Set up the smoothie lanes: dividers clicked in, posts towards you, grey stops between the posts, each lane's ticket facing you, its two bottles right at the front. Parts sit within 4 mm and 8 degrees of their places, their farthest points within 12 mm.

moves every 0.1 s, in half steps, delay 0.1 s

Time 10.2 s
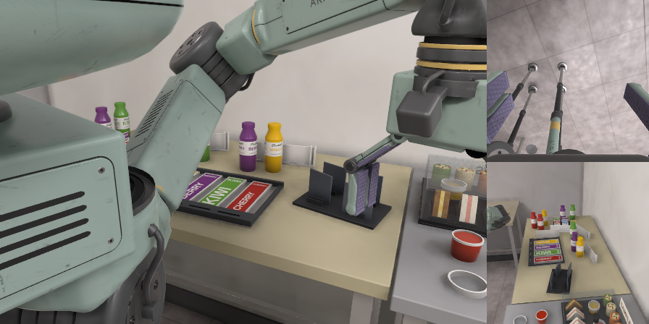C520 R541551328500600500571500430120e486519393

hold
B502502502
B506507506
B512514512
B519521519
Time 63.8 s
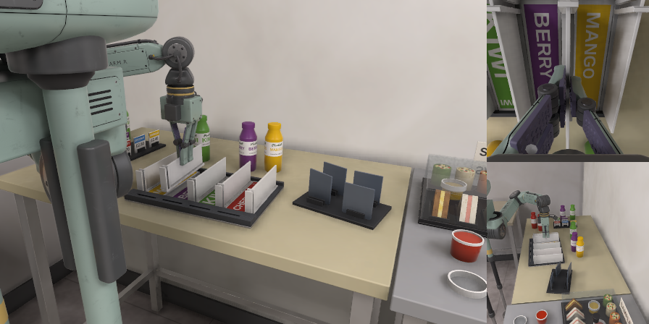C520 R463582469500600500409500541003e375538456

hold
hold
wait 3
R500500500498500501500
R501500502494500502500
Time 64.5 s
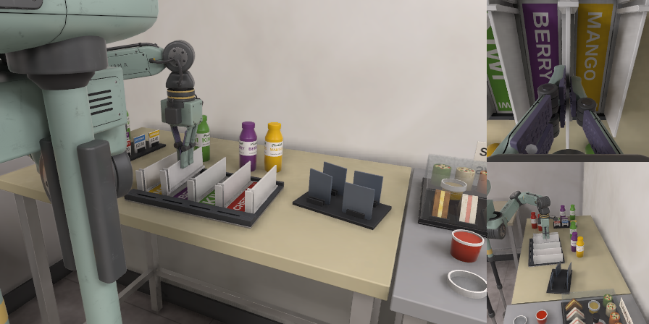C520 R463583469500600500409500541003e375538456

R502502504493500503500
R501506502
R502508499
R498506496
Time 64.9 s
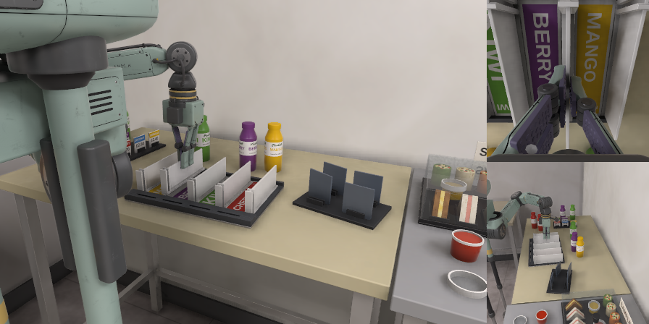C520 R463584469498600496409500541003e377539457

R498504496498500501500
R500506500496500502500
R501510502494500502500
R500514500
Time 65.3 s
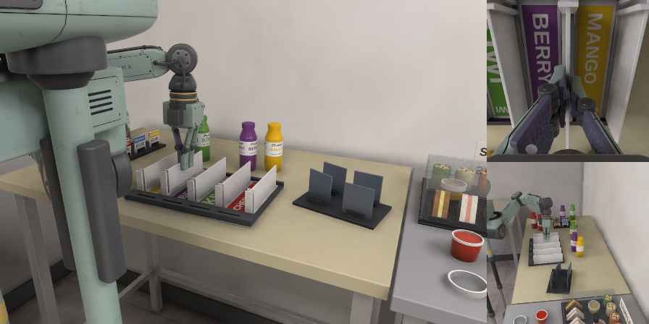C520 R463585469497600495409500541003e377539458

R500512500
R499512498
R499512498e499496498
R500516500
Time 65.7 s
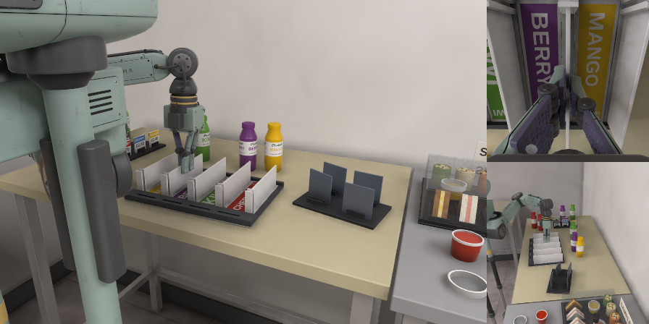C520 R463587469498600494409500541003e377541458

R500520500
R500524500
R500528500
R500502500498500501500
hold
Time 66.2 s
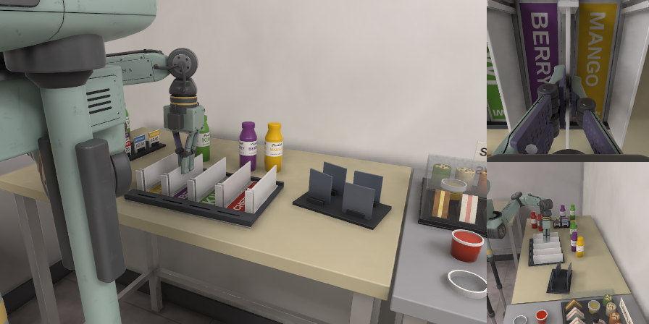C520 R463587469498600495409500541003e377540458

hold
hold
hold
hold
hold
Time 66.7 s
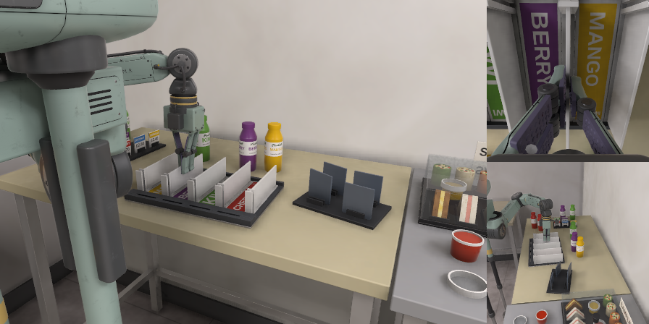C520 R463587469498600495409500541003e377540458

R500500500
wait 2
R500500500496502502510
hold
R500500500498500501500
hold
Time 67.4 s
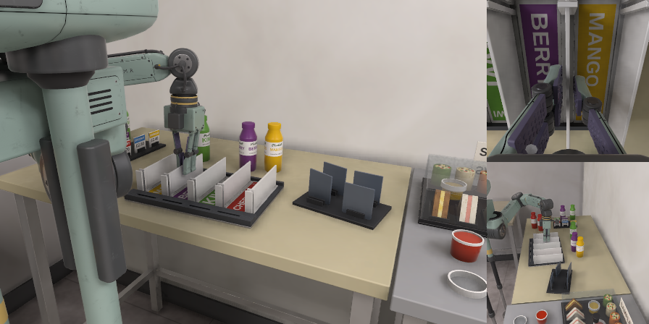C520 R463587469497600494409500541016e377541458

R500488500
R500468500
R506456498500498500500e510470498
R517458495501492502500
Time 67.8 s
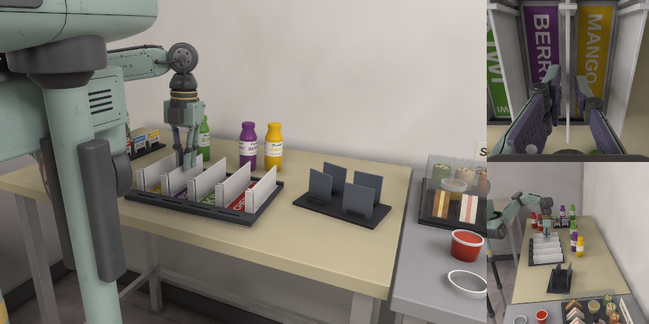C520 R463583469497600494409500541016e377540458

R543466489501484502500
R574474480503472501500e562448524
R599480472503462501500e580438528
R615482468504456500500e602460543
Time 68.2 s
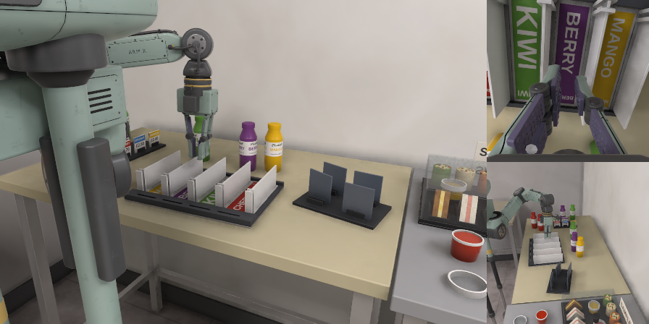C520 R474576466497600495404499527016e385530461

R620486466504454500500e616492556
R618490467504454498500e617500549
R621490468504452498500e625502542
R623490467504452498500e629504531
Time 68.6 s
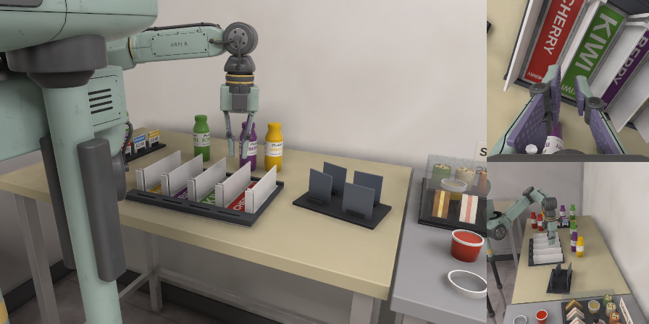C520 R500573459498600497400498493016e409525471

R620494466504454498500e627504519
R618494467504454498500e624504508
R616494468504454498500e621506500
R613496469503456497500e614498488
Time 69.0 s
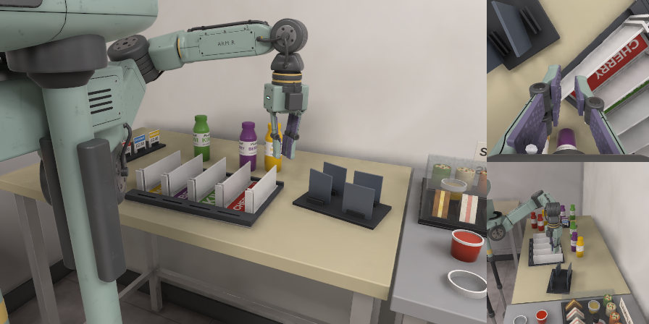C520 R525571452498600498408498460016e436525475

R594502477503462497500e588490481
R569506483503472497500e566502486
R543508489501484497500e541512494
R518506497e517510499
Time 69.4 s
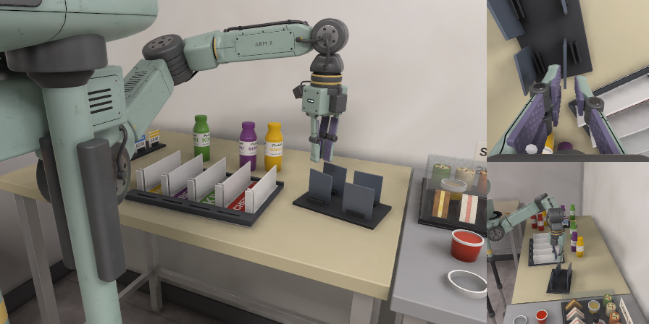C520 R543572447499600500421499439016e458526472

R504502500499498498500e503504501
Re496500502
R498500501
hold
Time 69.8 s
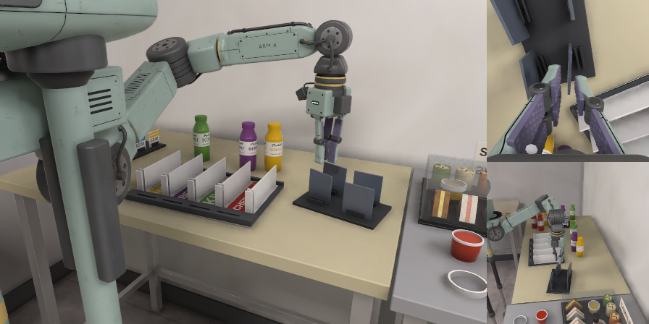C520 R544572447500600500422500438016e458526472

hold
R497522499500504500500
R493546499501506502500
R494556500
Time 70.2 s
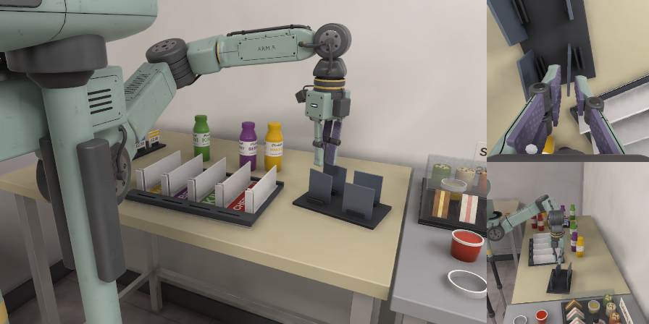C520 R543575446500600500420500439016e458527472

R498550501500502500484
R500532500
hold
R500500500
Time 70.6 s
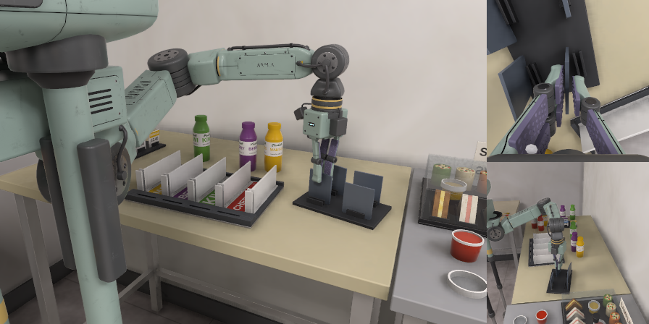C520 R543584446500600500420500441006e458532475

hold
hold
hold
hold
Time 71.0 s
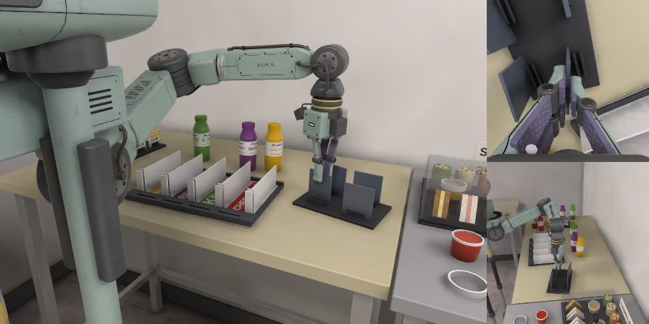C520 R543584446500600500420500440003e458532475

R500496500
R500480500
R496460500e497478493
R480440499500496500500e481464490
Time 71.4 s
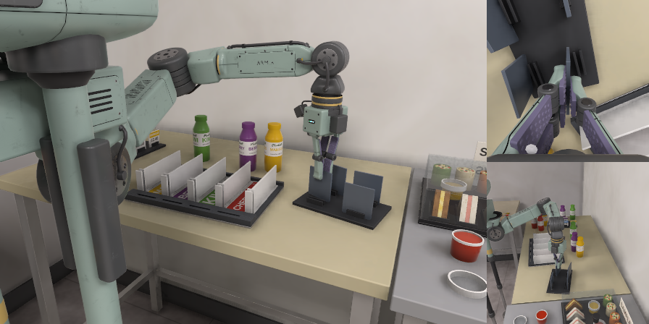C520 R543581447500600500420500440003e458532474

R459430500500492500500e465462493
R426436500500486500500e433466499
R399450500500482500500e406472502
R382466501500478500500e388482500
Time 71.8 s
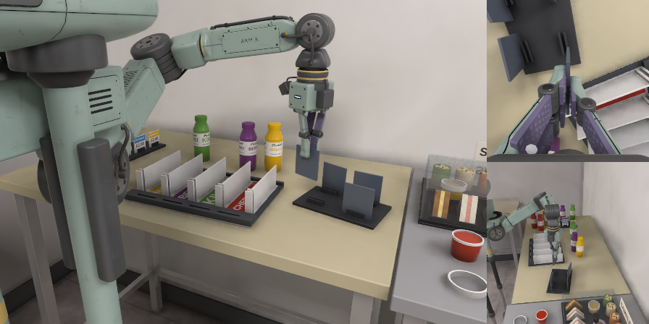C520 R532568446501600500424501435003e450524473

R377480501499478503500e384492498
R374490499499478503500e380500493
R374494499499478503500e378508487
R373500500499476503500e375516480
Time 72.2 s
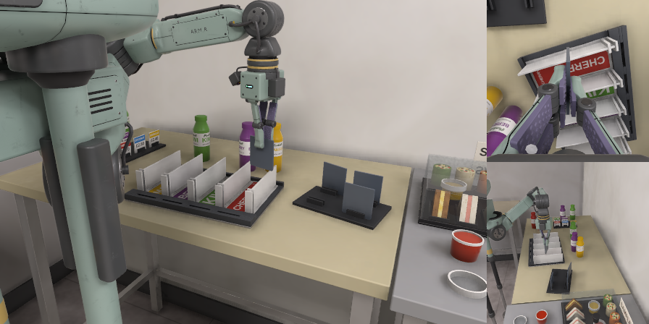C520 R506564446501600501435501424003e424522473

R371502501497476503500e373522470
R374504499497476503500e375530463
R374506499499476503500e377536453
R390508500501480502500e392540453
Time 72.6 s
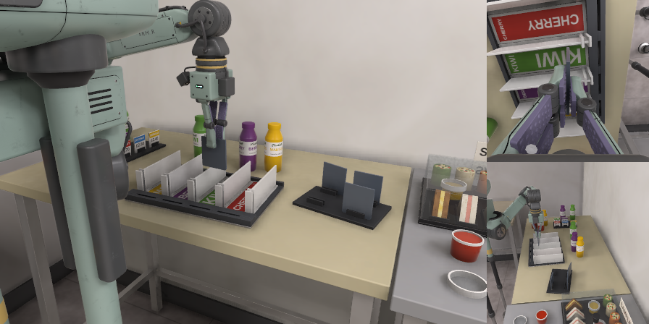C520 R480564446501600500450501414003e398527467

R409512500498484501500e406526444
R442518500499490503500e432506450
R470520499499494503500e462496466
R491514499e483496485
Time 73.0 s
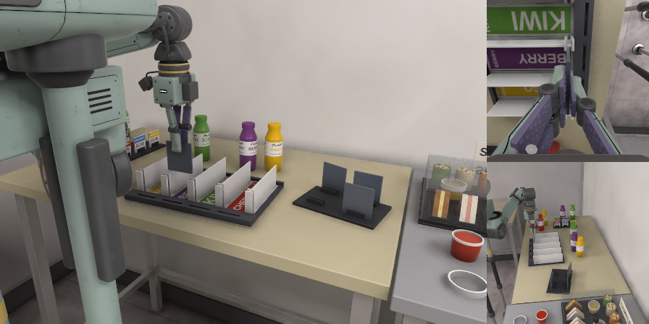C520 R463567446500600500459500409003e377532454

R498506501
hold
hold
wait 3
R500508500
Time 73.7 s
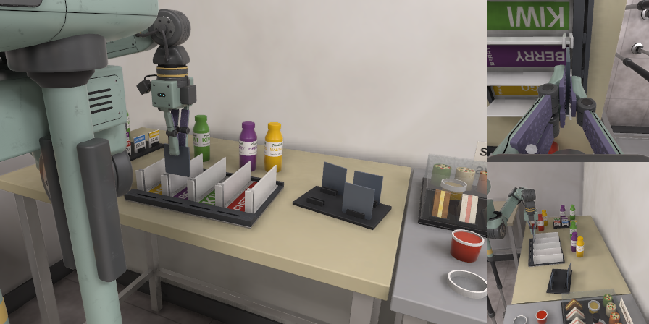C520 R463568446500600500459500409003e376531454

R500516500
R500520500
R501522502
R500532500
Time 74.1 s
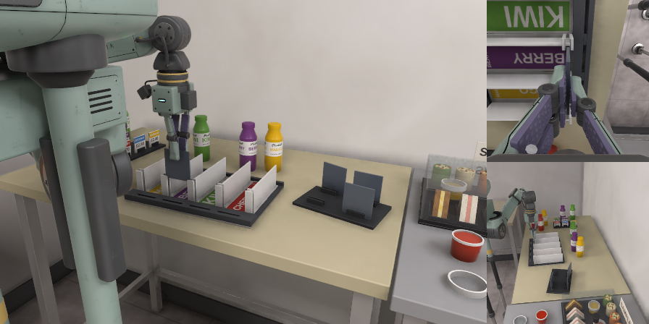C520 R463571446500600500459500409003e376533454

R500544500
R500546500e494518500
R500540500e493512499
R500528500
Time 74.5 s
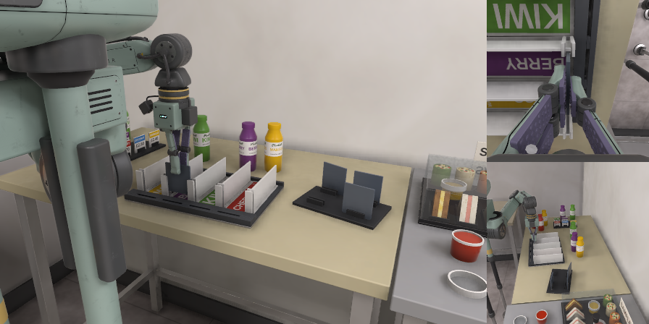C520 R463580446499600500459500409003e375537455

R500518500
R500508500
hold
hold
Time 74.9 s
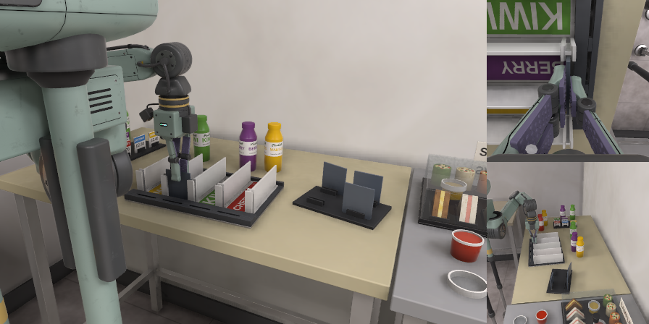C520 R463583446500600500459500409003e374538455

R500502500500500500510
hold
hold
hold
hold
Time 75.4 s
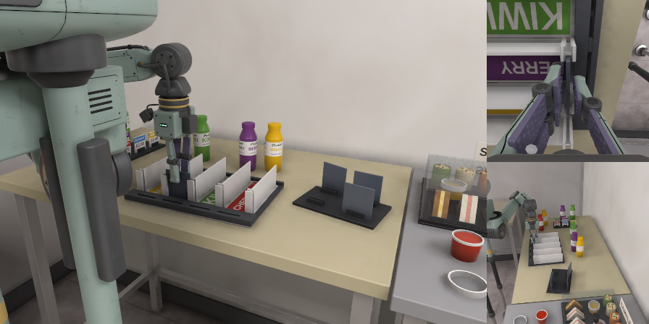C520 R463584446500600500459500409016e374539455

hold
R500486500
R502464499
R516448498500502500500
